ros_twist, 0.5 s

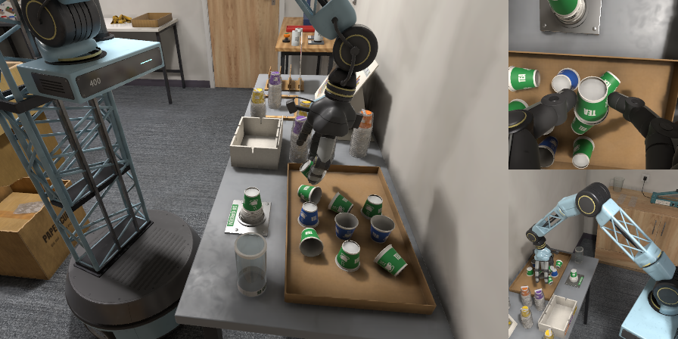R 770 -3 963, -17 -14 -98, -32 95 -8, 37, tips 0 -33 176, 30 116 164, 0 28 178, -30 116 164. Base. Camera 896 -613 1387, -34 74 -58, 91 41 -2

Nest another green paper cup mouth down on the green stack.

twist: {linear: {x: -0.163, y: -0.142, z: 0.034}, angular: {x: -0.44, y: 1.04, z: 0.35}}
gripper: {position: 0.022}
thumb: {thumb_x: 0.000, thumb_y: 0.002, thumb_z: -0.001}
index: {index_x: 0.000, index_y: 0.000, index_z: 0.000}
middle: {middle_x: 0.000, middle_y: 0.000, middle_z: 0.000}
ring: {ring_x: 0.000, ring_y: 0.000, ring_z: 0.000}
cmd_vel: {linear: {x: 0.000, y: 0.000}, angular: {z: 0.000}}
